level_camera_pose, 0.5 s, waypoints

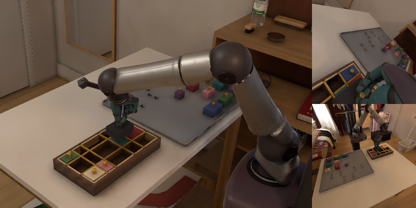R -72 753 1092, 0 100 0, 27 0 96, 6, tips 15 36 125, 24 56 125, 6 57 126, -10 42 59, -22 41 54. Base. Camera 880, 3 53 85, 100 -6 0
R482688523500600500527500596006t500500500i500500500m500500500r500500500l500500500 B500500500

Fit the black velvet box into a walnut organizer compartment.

R471695511500600500527500596000t500507498i499497499m500496498r500499501
